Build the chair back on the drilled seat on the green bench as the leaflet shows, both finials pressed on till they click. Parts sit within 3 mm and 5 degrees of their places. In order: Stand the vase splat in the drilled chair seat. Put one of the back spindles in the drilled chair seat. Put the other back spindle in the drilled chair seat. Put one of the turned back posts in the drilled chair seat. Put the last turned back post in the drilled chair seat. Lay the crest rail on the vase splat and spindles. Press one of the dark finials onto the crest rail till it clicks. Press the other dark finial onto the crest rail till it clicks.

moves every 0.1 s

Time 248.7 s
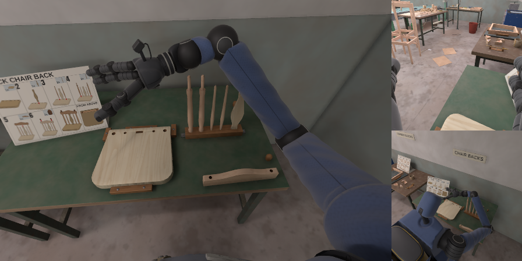C549 R437571345411519458457501590152t500408677i515590678m485590678e589628350

R499499499
R499498499
R499495499e502496499
R499491498e502492499
R499487498e502488499
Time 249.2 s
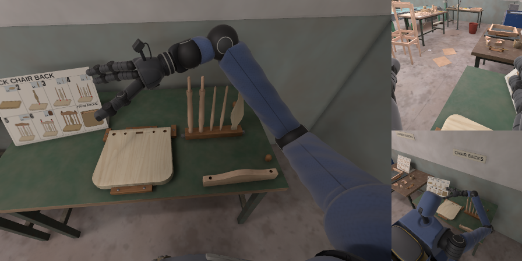C549 R437570345411518458457501590152t500408677i515590678m485590678e589628350

R499484498e501484499
R499479499e501480499
R499476499e501477500
R499473499e501476502
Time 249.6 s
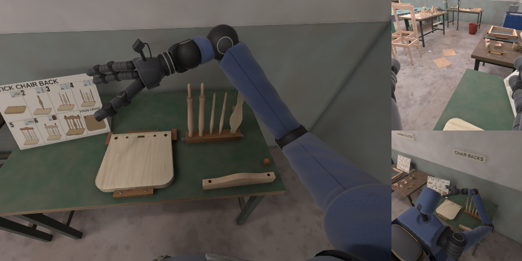C549 R437570344411518458457501590152t500408677i515590678m485590678e589628350

R499474499e501477502
R498477499e501479500
R498478498e501479499
R499477498e501479499
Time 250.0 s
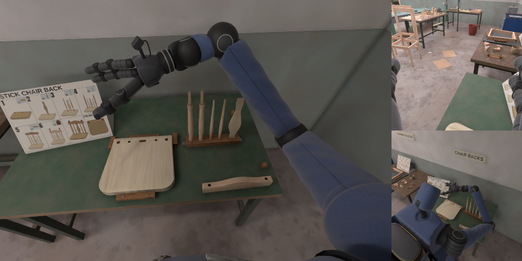C549 R437569344411519458457501590152t500408677i515590678m485590678e588627351

R499479499e502480499
R499478499e502480499
R499479499e502480499
R499478498e501479499
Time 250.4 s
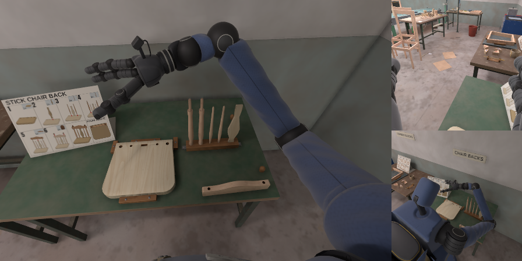C549 R437569344411518458457501590152t500408677i515590678m485590678e588627351

R499477498e501478500
R499479498e502480499
R499481499e502481499
R499480499e502480499
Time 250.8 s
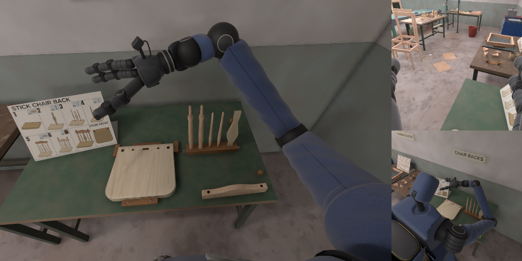C549 R438569344411519458457501590152t500408677i515590678m485590678e588627351

R498478499e501479500
R498478499e501479500
R499479499e501480499
R499479498e502480498
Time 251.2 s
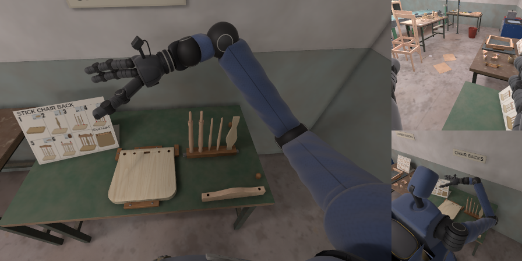C549 R437569345411519458457501590152t500408677i515590678m485590678e588627351

R499477498e502478499
R499477498e502478500
R499478499e502479500
R498480499e502481499
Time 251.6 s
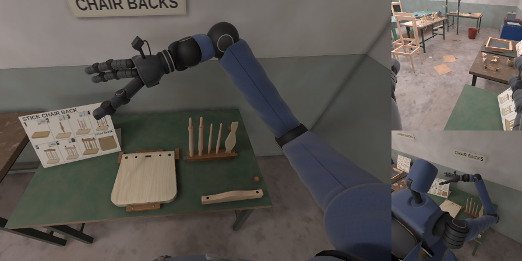C549 R437569344411519458457501590152t500408677i515590678m485590678e588627351

R498478499e501479499
R499477498e501478499
R499477498e502478499
R499478498e502478500
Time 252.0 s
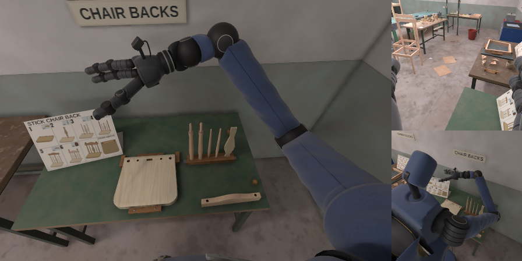C549 R437569344411519458457501590152t500408677i515590678m485590678e588627350

R498479499e502480500
R498480499e502481499
R499480499e502481498
R499481498e503481497
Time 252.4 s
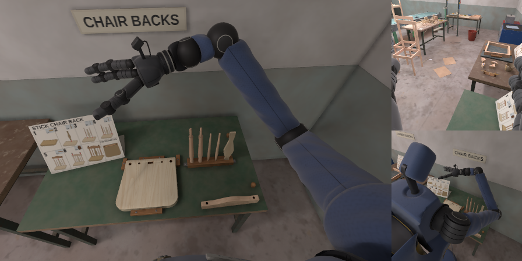C549 R437569344411518458457501590152t500408677i515590678m485590678e588627350

R499485498e503483497
R498489498e503488498
R498493499e502493499
R499496499
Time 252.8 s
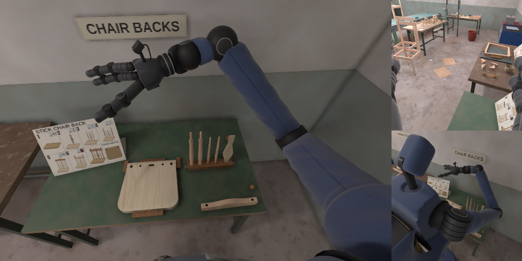C549 R437571344411519458457501590152t500408677i515590678m485590678e589628350

hold
hold
hold
B500501500
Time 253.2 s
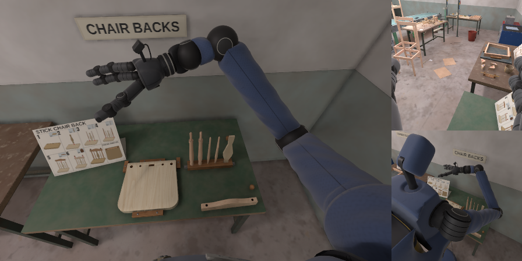C549 R437571344411518458457501590152t500408677i515590678m485590678e589628349

B500506500
B499515500
B498525500
B497533500
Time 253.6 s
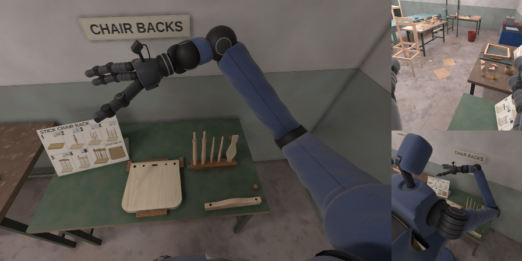C549 R436571344411518458457501590152t500408677i515590678m485590678e588628350

B497542500
B496550499
B496556499
B495563500
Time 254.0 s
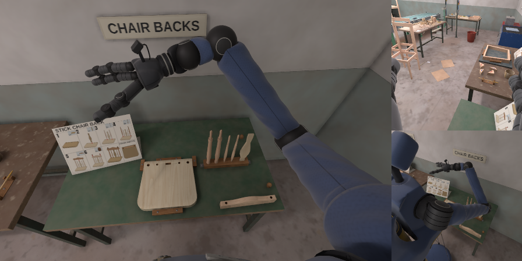C549 R437571344411518458457501590152t500408677i515590678m485590678e591628350

B495566500
B495569500
B495572500
B495572499
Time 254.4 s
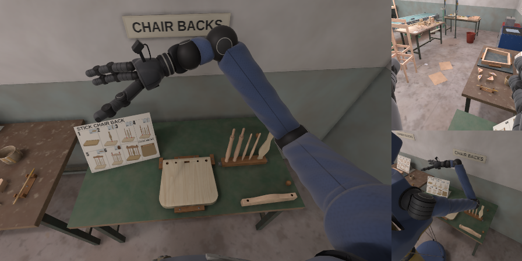C549 R437571344411518458457501590152t500408677i515590678m485590678e592628350

B495571499
B495568500
B495564500
B496559500
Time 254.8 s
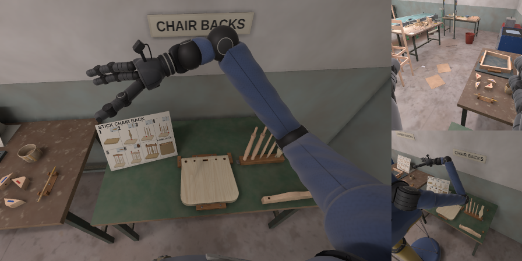C549 R438571344411519458457501590152t500408677i515590678m485590678e593628350

B496554500
B496546500
B497538500
B498528500
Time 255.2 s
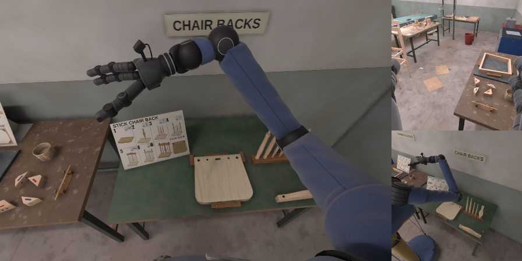C549 R438571344411519458457501590152t500408677i515590678m485590678e592628350

B499519500
B499510500
hold
hold
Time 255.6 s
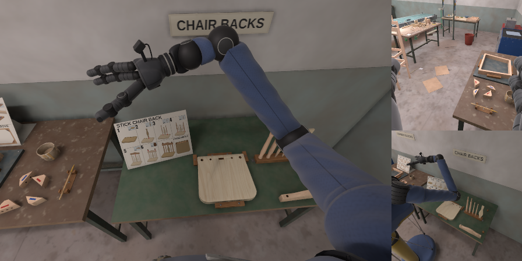C549 R438571344411518458457501590152t500408677i515590678m485590678e590628349

hold
hold
hold
hold
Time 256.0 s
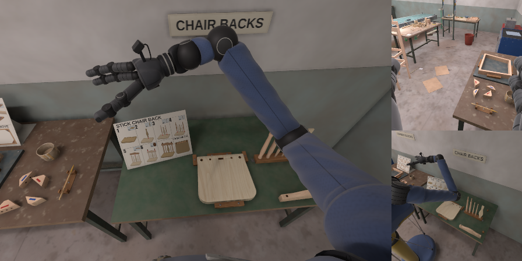C549 R437571344411518458457501590152t500408677i515590678m485590678e589628349

hold
hold
R504507499500502499500t500506500i500494500m500494500
R510517500500504499500t500512500i500488500m500488500
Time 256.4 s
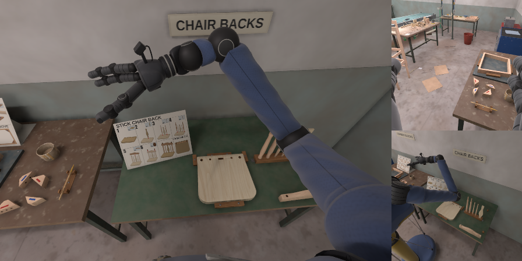C549 R439573344411519459459502591152t500412677i515587679m485587679e590628349

R516527502500505499500t500511500i500489500m500489500
R520532503500506498500t500510499i500490499m500490499
R524538503500508497500t500507499i500490499m500490499
R527541504500509497500t500506500i500489500m500489500
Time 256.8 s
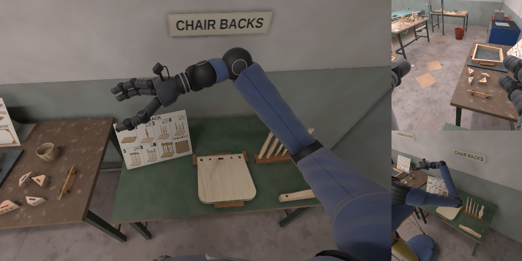C549 R448588347408522469469503595125t500424676i515572678m485572678e602636339

R529543504500510497500t500506500i500488500m500488500
R529542504500510498500t500507500i500488500m500488500
R530541504500510498500t500508500i500488500m500488500
R531542505500509497500t500508500i500488500m500488500
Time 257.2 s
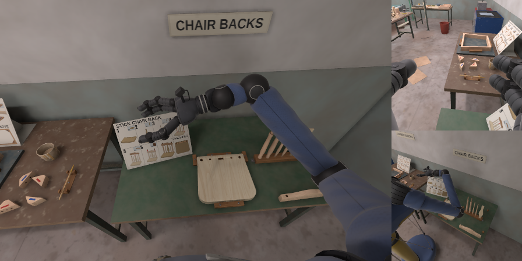C549 R461606350405524482483504598103t500433677i515558678m485558678e619645321

R532541505500510497500t500508500i500488500m500488500
R532539505500510497500t500509500i500488500m500488500
R533539504501510498500t500509500i500488500m500488500
R533538505500510498500t500510500i500488500m500488500
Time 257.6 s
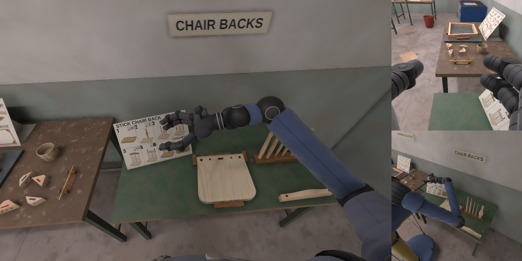C549 R475623353404527496497504600079t500443677i515544678m485544678e634649302

R535538506500511498500t500509500i500488500m500488500
R536537505500511498500t500511500i500495500m500495500
R536536505500512498500t500512500i500495500m500495500
R537535505500512498500t500512500i500496500m500496500
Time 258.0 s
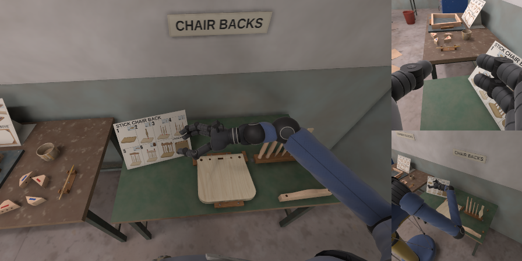C549 R489637356405530509511504599060t500454677i515536678m485536678e648649281

R539534506500512498500t500512500
R539533506501511498500t500506499i500494499m500494499
R540532506501512498500t500503500i500499500m500499500
R540531506500512499500t500505499i500496499m500496499
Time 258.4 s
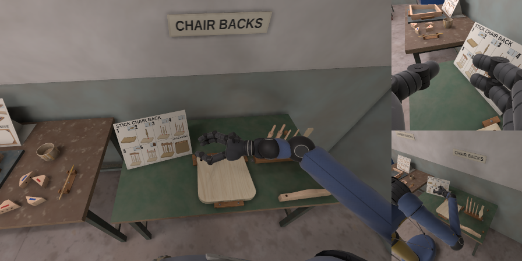C549 R508653360409532527529503596044t500464676i515531678m485531678e658646261

R541530506500512499500t500502500i500501500m500501500
R543529507501513499500
R544526507501513499500
R544525506501513499500
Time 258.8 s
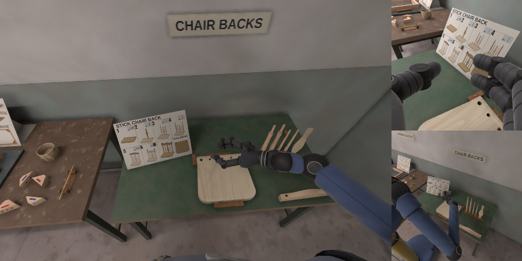C549 R527665364415533542545502589042t500466676i515532678m485532678e666641243

R545524507501513499500
R544522507501513499500
R546521507501513499500
R546520507501513499500
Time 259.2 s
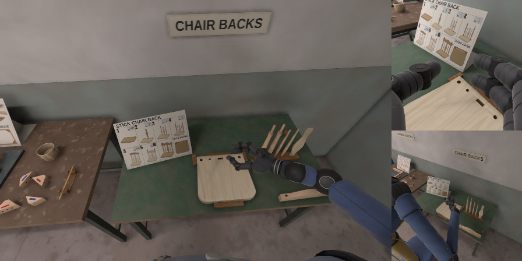C549 R547675368425533557560501580043t500466676i515532678m485532678e669635228

R547517508501513500500
R548515508501513500500
R549511508502513500500
R549507508502513500500e501491474
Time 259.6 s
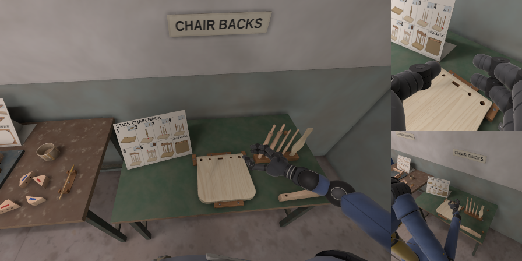C549 R568681372436532570574500568043t500466676i515532678m485532678e670632216

R550504508502513500500
R550501508502512500500
R550499508502512501500
R550496509502512501500
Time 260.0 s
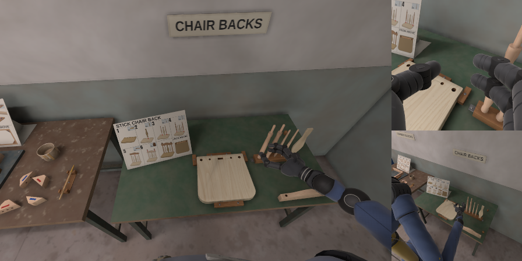C549 R590682376448530580584499555043t500466676i515532678m485532678e671629208

R549494508502512501500e499495484
R550493508502512500500e500495485
R549492508502511500500e498498486
R549492508502511501500e495501487
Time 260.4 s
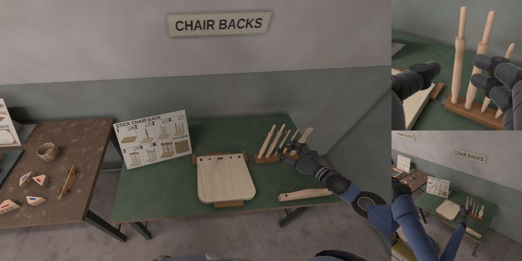C549 R612680380461528588591499541043t500466676i515532678m485532678e671626202

R550492508502512501500e494503488
R550493508503512501500e493505490
R550495509503512501500e492508492
R550497509503512501500e491510494
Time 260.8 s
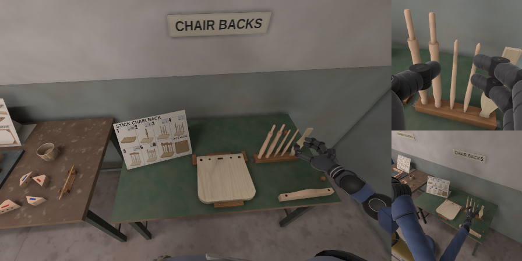C549 R634678384475524594597499526043t500466676i515532678m485532678e668627198

R544500507502511500500
R539502506502510500500
R531505505502509501500
R525506504502508501500e490514501
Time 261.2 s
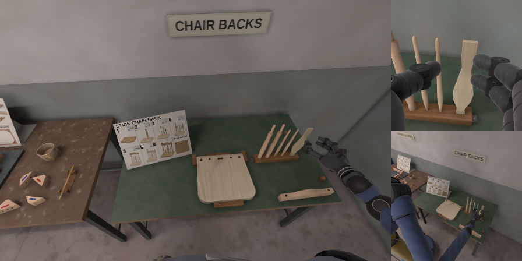C549 R651680387487521597599500513043t500466676i515532678m485532678e665632197

R518504503502506500500
R512504502501504500500
R506502501
hold
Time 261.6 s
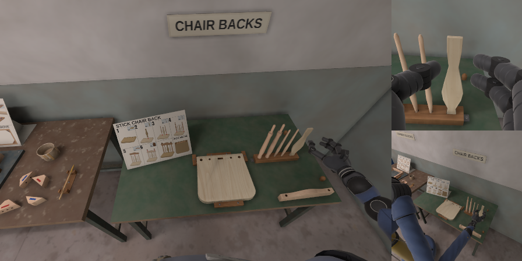C549 R656681388492520598600500508043t500466676i515532678m485532678e662635197

hold
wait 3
R498497498
R498496498
hold
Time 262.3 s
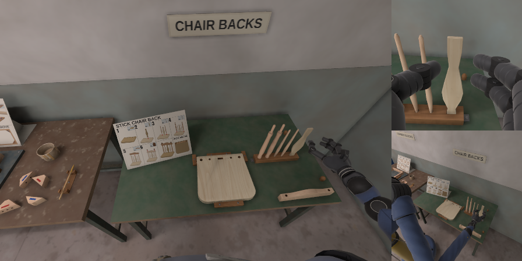C549 R655681388492520598600500508043t500466676i515532678m485532678e662635197

hold
hold
R497499508
R496501516
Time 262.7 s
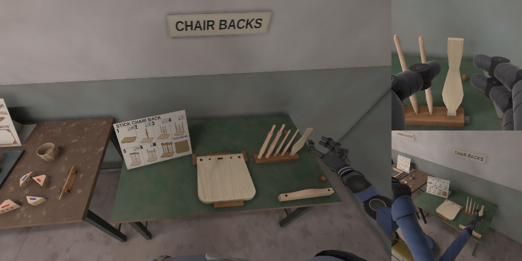C549 R655681391492520598600500508043t500466676i515532678m485532678e662636198

R495503524
R495504527t500503500i500497500m500497500e500511527
R494503527t500502500i500499500m500499500e501509527
R496503523t500505499i500497500m500497500
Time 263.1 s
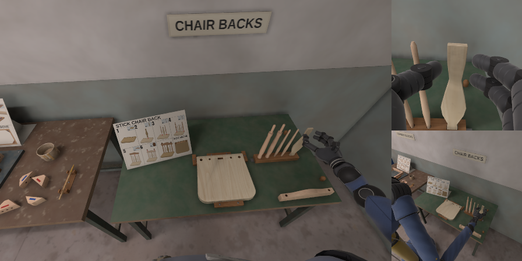C549 R653683402492520598600500508039t500468676i515530678m485530678e662640208

R496502519t500500501i500500501m500500501
R497502515t500503500i500498500m500498500
R498500509i500498500m500498500
R499498503t500505500i500495500m500495500
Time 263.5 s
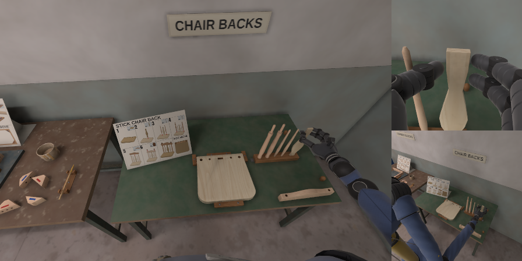C549 R652684407492520598600500508035t500471676i515529678m485529678e661644215

Rt500504500
R499498499t500504500i500496500m500496500
Rt500504500i500495500m500495500
Rt500504500i500495500m500495500
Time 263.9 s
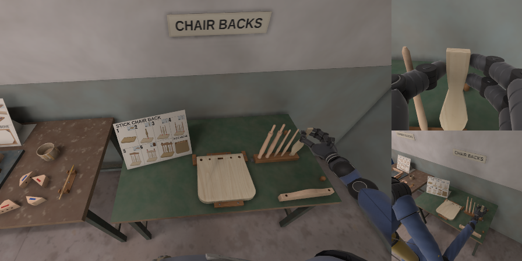C549 R652684408492520598600500508027t500475677i515525678m485524678e661644215

Rt500499500i500501500m500495500
Rt500502499i500498499m500499499
R499497499t500506498i500496499m500498499
R499490499t500510497i500494498m500496498
R498480499i500494498
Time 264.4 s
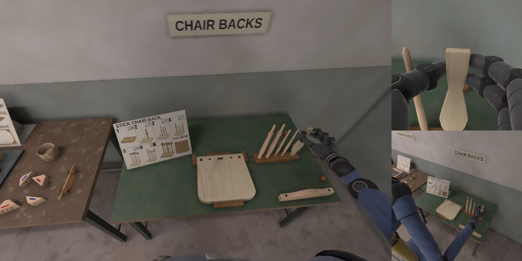C549 R652683407492520598600500508025t500476676i515524678m485523678e661643215

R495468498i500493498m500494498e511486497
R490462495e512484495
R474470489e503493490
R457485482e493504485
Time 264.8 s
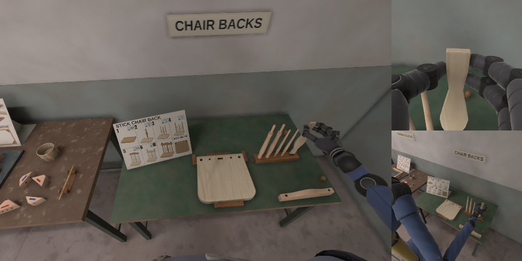C549 R647671405492520598600500508024t500476676i515524678m485523678e664638212

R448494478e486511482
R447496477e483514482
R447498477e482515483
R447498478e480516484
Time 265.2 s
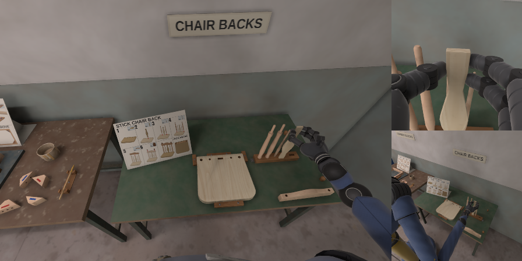C549 R626670396492520598600500508023t500477676i515523678m485523678e658644205

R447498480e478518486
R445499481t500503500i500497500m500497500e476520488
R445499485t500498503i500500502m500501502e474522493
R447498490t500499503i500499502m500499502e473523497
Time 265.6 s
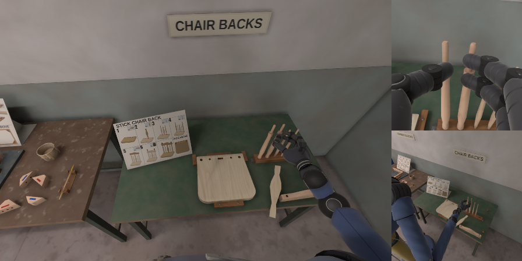C549 R604669389492520598600500508011t500484675i515517677m485517677e647653200

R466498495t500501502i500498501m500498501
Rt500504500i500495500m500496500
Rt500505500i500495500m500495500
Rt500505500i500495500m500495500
